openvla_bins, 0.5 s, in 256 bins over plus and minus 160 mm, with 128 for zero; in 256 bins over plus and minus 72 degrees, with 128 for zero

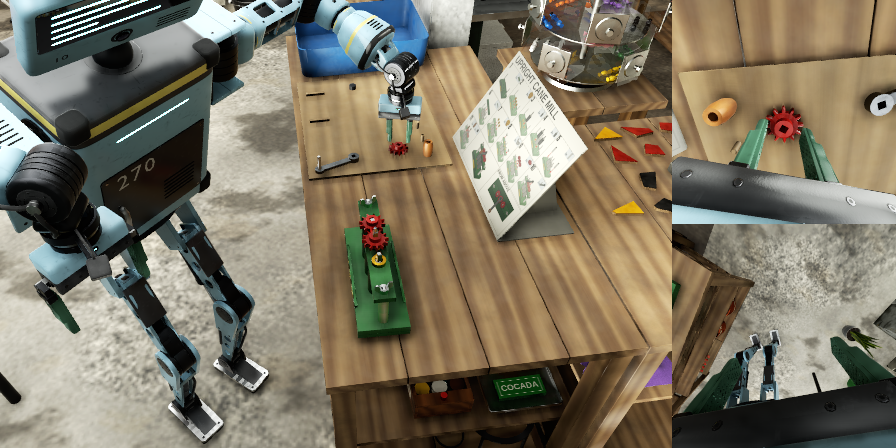R -321 100 796, 4 71 71, -61 58 -54, 110. L 176 -242 1574, 5 71 70, -98 -10 17, 40. Base. Camera 1012, -4 -71 -71

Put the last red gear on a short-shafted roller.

128 128 128 128 128 128 255 129 128 135 128 128 128 93 128 128 128
